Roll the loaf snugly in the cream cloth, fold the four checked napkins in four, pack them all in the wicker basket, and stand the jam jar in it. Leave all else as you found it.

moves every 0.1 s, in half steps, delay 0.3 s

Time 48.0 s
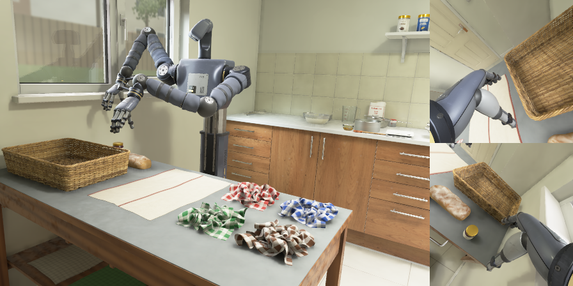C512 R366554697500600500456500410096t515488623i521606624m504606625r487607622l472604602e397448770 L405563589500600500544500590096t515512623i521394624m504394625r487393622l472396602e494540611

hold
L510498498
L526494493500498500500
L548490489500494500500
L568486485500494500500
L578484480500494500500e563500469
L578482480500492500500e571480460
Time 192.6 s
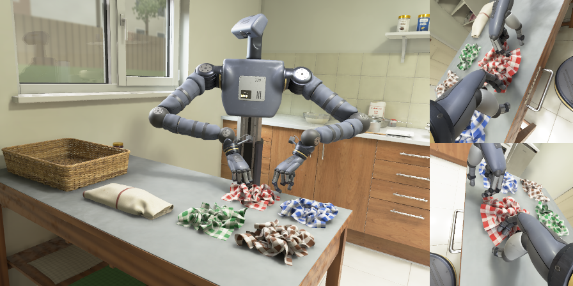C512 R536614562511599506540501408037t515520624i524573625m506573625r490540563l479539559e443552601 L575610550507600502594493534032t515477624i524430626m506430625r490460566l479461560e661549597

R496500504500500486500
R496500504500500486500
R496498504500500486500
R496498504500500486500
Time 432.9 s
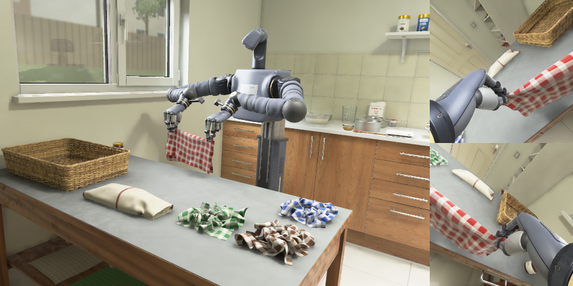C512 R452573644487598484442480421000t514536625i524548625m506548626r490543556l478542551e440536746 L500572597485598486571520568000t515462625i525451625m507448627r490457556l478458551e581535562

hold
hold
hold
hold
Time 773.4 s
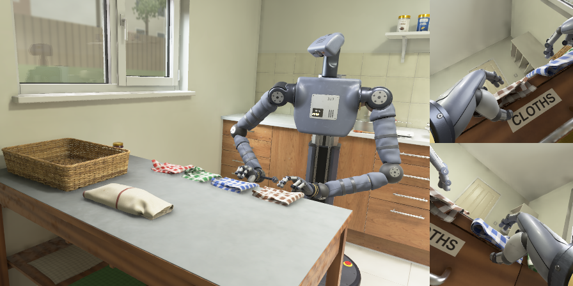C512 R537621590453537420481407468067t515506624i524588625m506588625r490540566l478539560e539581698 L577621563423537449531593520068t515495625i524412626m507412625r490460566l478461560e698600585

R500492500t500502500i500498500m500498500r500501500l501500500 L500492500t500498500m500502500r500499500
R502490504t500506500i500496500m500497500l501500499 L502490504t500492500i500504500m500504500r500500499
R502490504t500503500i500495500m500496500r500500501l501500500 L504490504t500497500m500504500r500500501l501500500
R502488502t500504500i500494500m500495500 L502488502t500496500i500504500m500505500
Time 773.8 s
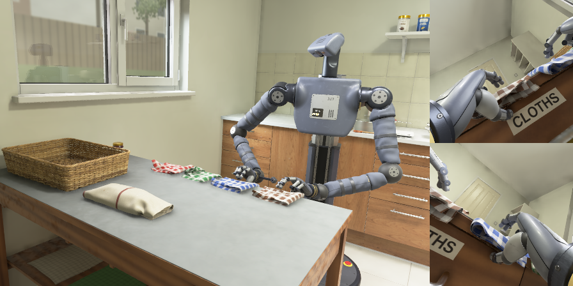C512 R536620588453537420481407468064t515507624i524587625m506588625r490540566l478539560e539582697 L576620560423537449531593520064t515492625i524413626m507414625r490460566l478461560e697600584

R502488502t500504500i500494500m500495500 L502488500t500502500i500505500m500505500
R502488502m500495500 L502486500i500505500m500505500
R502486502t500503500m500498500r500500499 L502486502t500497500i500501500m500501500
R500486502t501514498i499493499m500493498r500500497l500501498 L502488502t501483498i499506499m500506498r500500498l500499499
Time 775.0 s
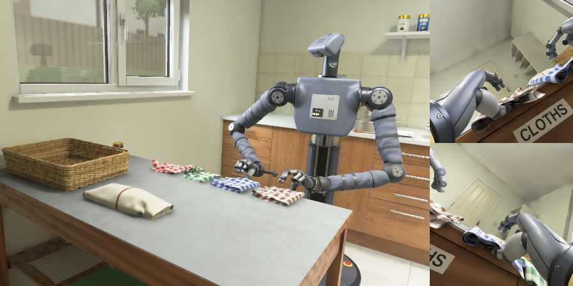C512 R536612589453537420481407468046t515516624i524578625m506577625r490540566l479539560e536578700 L577612561423538449532593521045t515483625i524424625m506423625r490460566l479461560e700600584

hold
Rt500506500i500495500m500496500 Lt500495500i500504500m500505500
Rm500495500 Lt500495500i500505500
Rt500506500i500494500m500495500 Lt500495500i500505500m500506500
Rt500505500i500494500m500495500 Lt500495500i500505500m500506500
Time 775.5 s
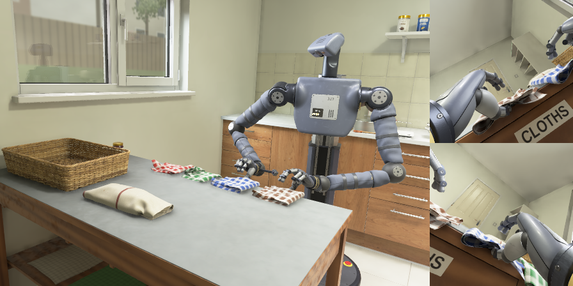C512 R536612590453537420481407468046t515516625i523578626m506577625r490540566l479539560e536577700 L577611561423538449532593521046t515484625i524423625m506423626r490460566l479461560e701600584

Rt500504500i500494500m500495500 Lt500496500i500505500m500506500
Rt500504500i500494500m500495500 Lt500495500i500505500m500506500
Rt500505500i500494500m500495500 Lt500494500i500505500m500506500
Rt500505500i500494500m500495500 Lt500493500i500505500m500506500
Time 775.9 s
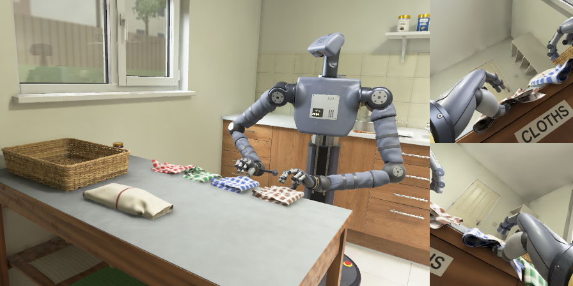C512 R536612590453537420481407468033t515523625i523571626m506571625r490540566l479539560e536577700 L577612561423538449532593521035t515479625i524429625m506430626r490460566l479461560e701600585

Rt500505500i500494500m500495500 Lt500492499i500505500m500506499
Rt500505500i500494500m500495500 L498498498t500491499i500505500m500506500
Rt499505500i500494500m500495500 Lt500491499i500505500m500505500
Rt499505500i500494500m500495500 Lt500494500i500505500m500505500
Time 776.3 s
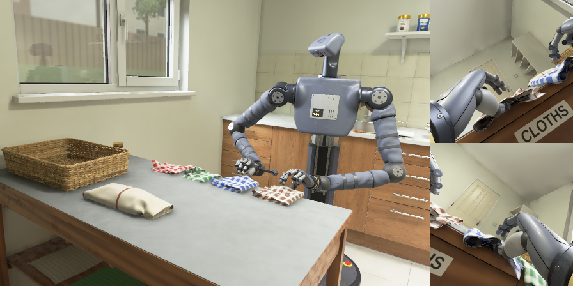C512 R537612590453537420481407468020t515528625i524563626m506565625r490540566l479539560e536577700 L577612561423538449532593521026t515477625i524436625m506438626r490460566l479461560e701600585

Rt500505500i500494500m500495500 Lt500495500i500506500m500506500
Rt500506500i500493499m500495500 Lt500495500i500506500m500505500
Rt500506500i500493499m500495500 Lt500494500i500506500m500505500
Rt500507500m500495500 Lt500494500i500506500m500506500
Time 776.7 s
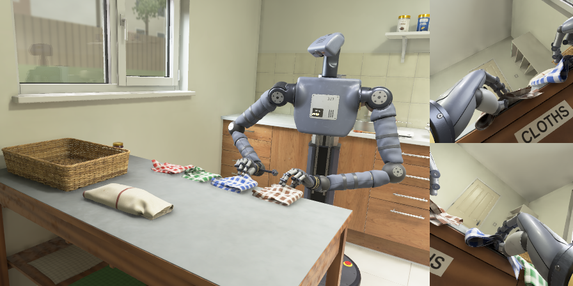C512 R536612590453537420481407468008t515534625i524556626m506558625r490540566l479539560e536577700 L577611561423538449532593521010t515468625i524442626m506444626r490460566l479461560e701600584

Rm500494499 Lt500493499i500507498
Rt500505498i499497499m500492498 Lt500494499i499505498m500503498
Rt501514496i498494498m499494497 Lt502479493i497509497m499511494r500500499l500500499
Rt503530489i495487495m498488493r500500497l500500498 Lt504464484i495514493m497518489r500500497l501500497
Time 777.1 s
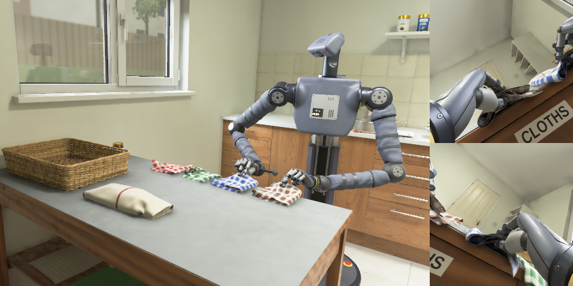C512 R536612590453537420481407468001t515536626i525550626m506554627r490540566l479539560e536577700 L577611561423538449531593521001t515465625i524447626m506449627r490460566l479461560e701600584

Rt505543479i493481491m498482488 Lt506455476i493519490m496522486
Rt507546475i493479489m499480487r500500497l501500497 Lr500500497l501499497
Rr500500497l501501497 Li494522489r500500497l501499497
Rr500500497 Li493521490
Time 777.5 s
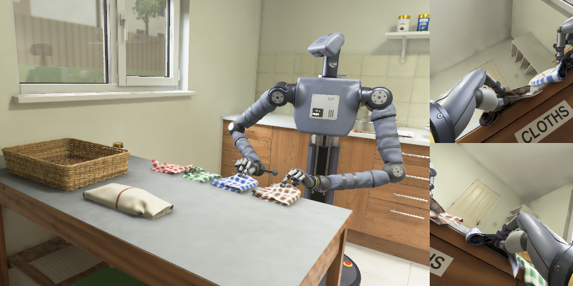C512 R536612590453537420481407468000t514536626i524550626m505553627r490540566l479539559e536577700 L577611561423538449531593521000t515465626i523450626m509450627r490460565l479461558e701600584

Rr500500497l500500498 Lr500500497l500500498
Rr500500497l500500498 Ll500500498
Rl500500498 Lr500499497l500500498
R500498498502500500500r500501497l500501498 Ll500499498
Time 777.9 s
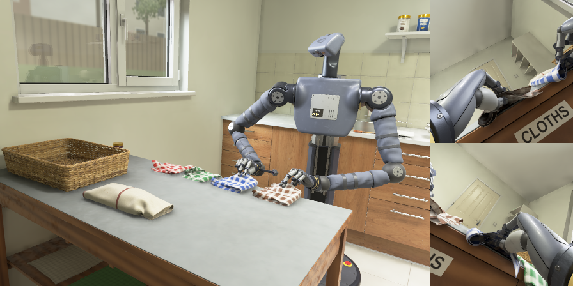C512 R536612590453537420481407468000t514537626i525550626m506553626r490540561l479540556e536577700 L577611561423538449531593521000t515464625i524450626m506450627r490460561l479460555e701600584

R498492498504500498500l500501498 L500494498502500498500
R498486496506502496500 L498486496506500496500r499499499
R496478494508502494500r499501499l500501499 L496478494510500494500l500499499
R494470492512500492500l500501499 L496472492512500494500r500499499
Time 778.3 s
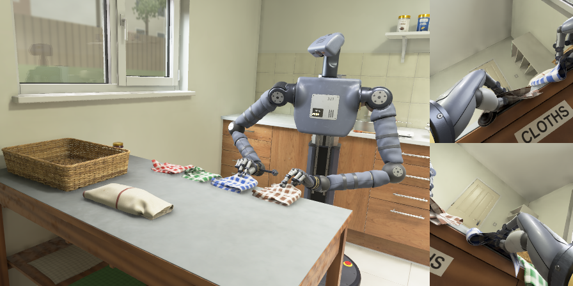C512 R537612589453538420481407467000t514537626i525550626m506553626r491540558l479540553e536577700 L577611561423538449531593521000t514465626i524451625m506450627r490459558l479460552e701600584

R494468492514500492500r499501499 L494468492512500492500r500499499
R494468490514500492500r500502499 L494468492512500492500r500499499
R494468488512500492500 L494468490514500492500
R492468486512500490500 L492470488514500492500
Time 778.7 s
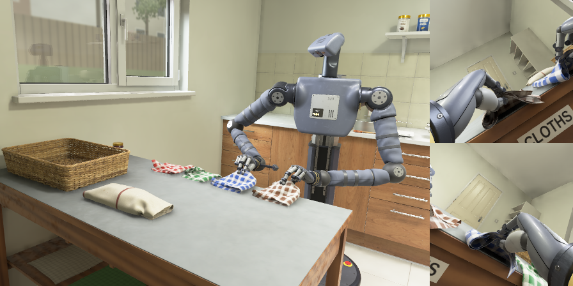C512 R536608588454543423477410463000t514537626i525550626m506553626r490541557l478541552e533574701 L577608560424543451535590525000t514465626i524451625m506450627r490458557l478459551e702600586

R490470486514500490500 L490468484514500490500r500499500
R488470484516500490500 L488470482516500490500
R488470482516500490500 L488470482516500490500
R490472482514500490500 L490472484516500490500
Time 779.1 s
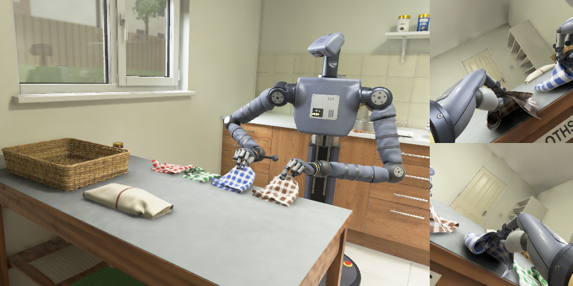C512 R534601586458555428471416453000t514537626i525550626m506553626r490543556l478542551e529569701 L575601558428553456541584535000t514465626i524451625m506450627r490458556l478458551e701600586

R492476486512500492500 L492478488512500492500
R494482490510500494500 L494484492510500494500
L496492496506500496500
hold
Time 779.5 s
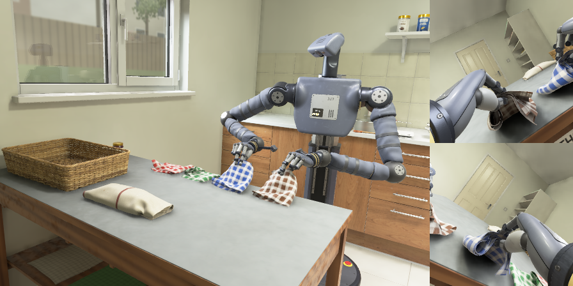C512 R532595583463566435465425444000t514537626i525550626m506553626r490543556l478542551e523564699 L573595554432563463547576544000t514465626i524451625m506450627r490457556l478458551e697597577

hold
hold
hold
hold
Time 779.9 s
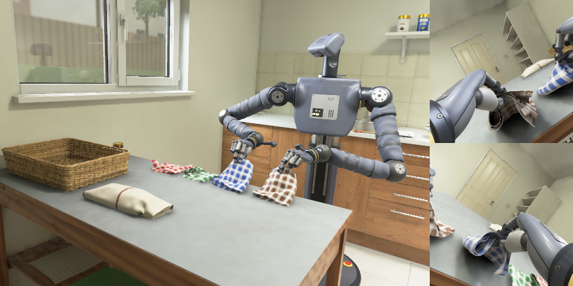C512 R531593581464570438463428441000t514537626i525550626m506553626r490543556l478542551e521561697 L572593554434567466550573547000t514465626i524451625m506450627r490457556l478458551e695595574

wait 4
R496492494504500498500 L498494492504500498500
R492484486508500494500 L494486484508500494500
R486478478514500490500 L487476476514500490500e477470450
R481474474518500488500 L483472472518500488500
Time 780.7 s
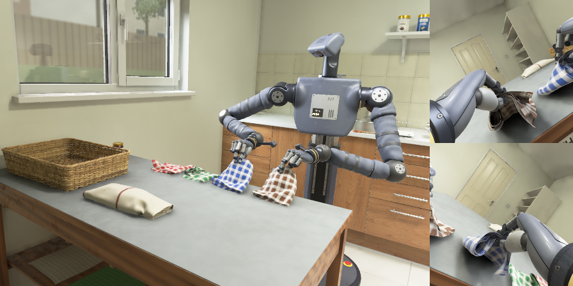C512 R531593582464570438463428441000t514537626i525550626m506553626r490543556l478542551e521562697 L572593554434567466549573547000t514465626i524451625m506450627r490457556l478458551e695595574

R479468472520500488500 L481468470518502486500
R479468472520500488500 L483468470520502486500
R481470470518500488500 L483470468520500488500
R481472470518500488500 L485472468518500488500
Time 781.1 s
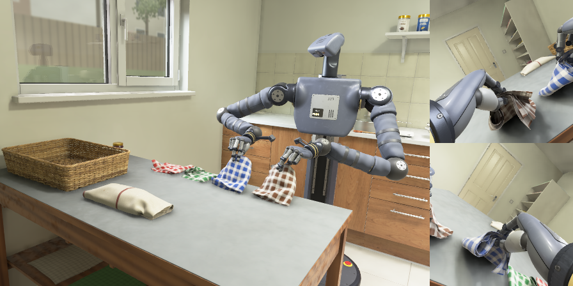C512 R528589578469577444458437435000t514537626i525550626m506553626r490543556l478542551e517558693 L569589549439574472554565554000t514465626i524451625m506450627r490457556l478458551e690590565

R479474470518500488500 L485472466516500488500
R479474470518500488500 L487474464516500488500
R479476470516500488500 L487476464518500490500
R479476470516500488500 L487474464518500490500e475454469
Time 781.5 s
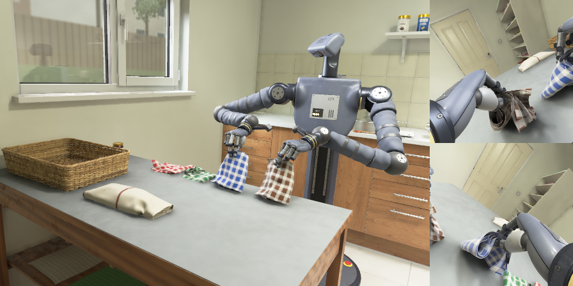C512 R524583572477587456453450427000t514537626i525550626m506553626r490543556l478542551e513555685 L566583543446583484560551561000t514465626i524451625m506450627r490457556l478458551e683582556

R479476468516500490500 L487474464516500490500
R481476468514500490500 L489474462514500490500
R481476470512500490500 L491476460512500490500
R481476472512500492500 L493476462512500492500
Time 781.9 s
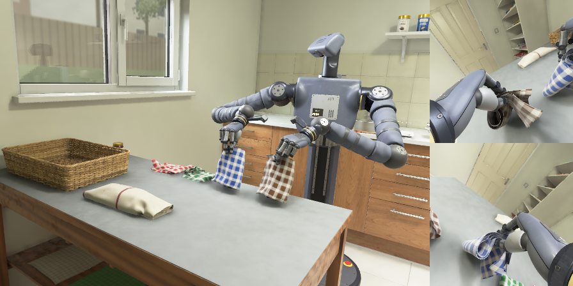C512 R520578566485593467449464422000t514537626i525550626m506553626r490543556l478542551e511556676 L563578536454588494564538567000t514465626i524451625m506450627r490457556l478458551e678573549

R483480476510500494500 L495480470510500494500
R490486482506500496500 L498486478506500496500
R494492492 L500492488
R498496498
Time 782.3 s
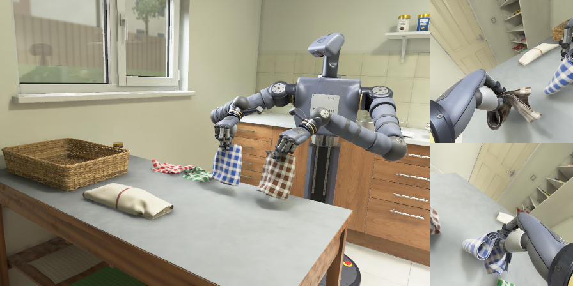C512 R516573560492597477447476419000t514537626i525550626m506553626r490543556l478542551e510556665 L561573528460592503566526570000t514465626i524451625m506450627r490457556l478458551e673564545

hold
hold
hold
hold
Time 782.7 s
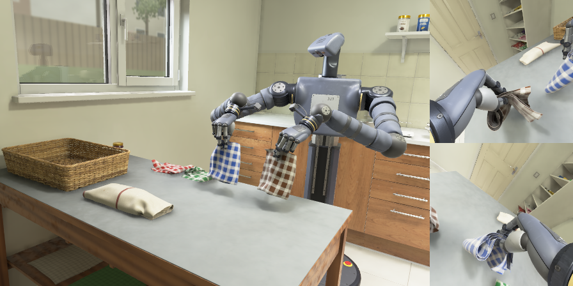C512 R514571557493598479446479418000t514537626i525550626m506553626r490543556l478542551e510556661 L561571525462592506567523571000t514465626i524451625m506450627r490457556l478458551e672562543

hold
hold
hold
hold
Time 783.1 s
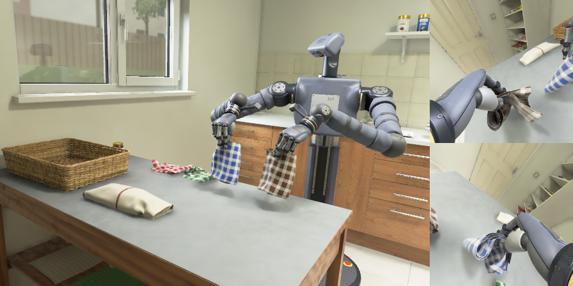C512 R514571557493598479446479418000t514537626i525550626m506553626r490543556l478542551e510556661 L561571525462592506567523571000t514465626i524451625m506450627r490457556l478458551e672562543

hold
hold
hold
hold
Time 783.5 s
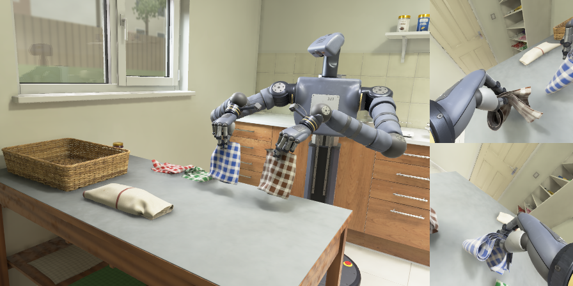C512 R514571557493598479446479418000t514537626i525550626m506553626r490543556l478542551e510556661 L561571525462592506567523571000t514465626i524451625m506450627r490457556l478458551e672562543

hold
hold
hold
hold
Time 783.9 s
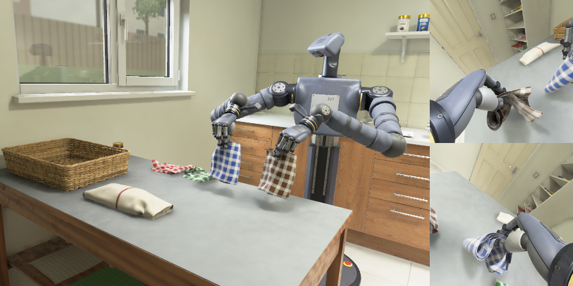C512 R514571557493598479446479418000t514537626i525550626m506553626r490543556l478542551e510556661 L561571525462592506567523571000t514465626i524451625m506450627r490457556l478458551e672562543

hold
R506492498500496500500 L506492498500494500500
R514484494502494500500 L514484496500488500500
R522474492500492500500 L524474493502480500500
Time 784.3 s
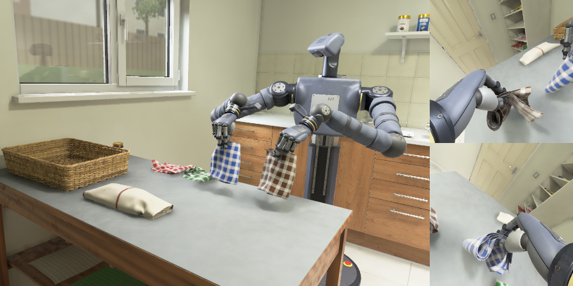C512 R514571557493598479446479418000t514537626i525550626m506553626r490543556l478542551e510556661 L561571525462592506567523571000t514465626i524451625m506450627r490457556l478458551e672562543

R528468487500490500500 L530468491502476500500
R532464485500488500500 L530466491502474500500
R530464485500488500500 L530466491502474498500
R530466487500488500500e497488474 L530464491500474498500m497522486
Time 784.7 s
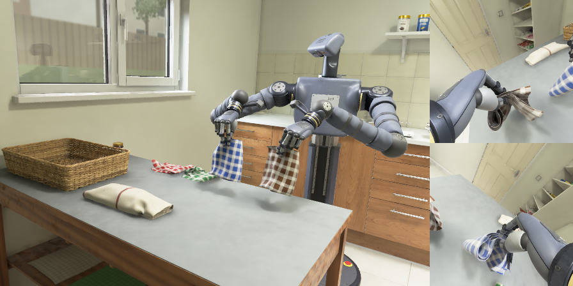C512 R518567556494598479450479416000t514537626i525550626m506553626r490543556l478542551e510556659 L565567524461592502559523578000t514465626i524451625m506450627r490457556l478458551e672562543

R530466487500488500500 L530464491500474500500
R530464487500488500500 L528466491502474500500
R530464485500488500500 L530466491502474498500e494478492
R530466485500488500500 L530466491502474498500e494474490
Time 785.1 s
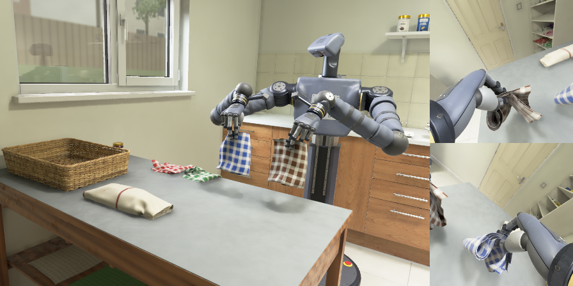C512 R524560553496598479458479412000t514537626i525550626m506553626r490543556l478542551e510555653 L571560521462592495542522588000t514465626i524451625m507450627r490457556l478458551e672559542

R530466487500488500500 L530466491500474500500
R530464487500488500500 L528464491500474500500
R530464487500488500500 L528464491502472498500
R530466487500488500500 L530466491502472498500e492466490
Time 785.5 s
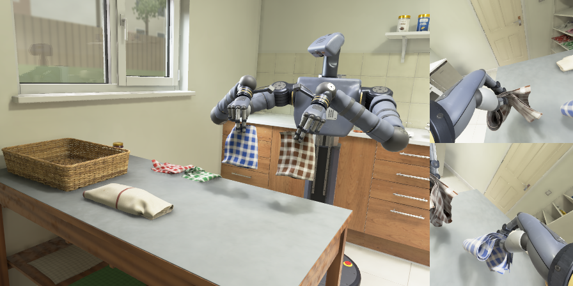C512 R530553550498598479465479409000t514537626i525550626m506553626r490543556l478542551e510552646 L577553519463592490527521594000t514465626i524451625m507450627r490457556l478458551e671555540

R530468487502488500500 L528468491502476500500e500456486
R524472489500490500500 L524472493502480500500e502464488
R518478492500492500500 L518480496500484500500
R508488496 L508490498
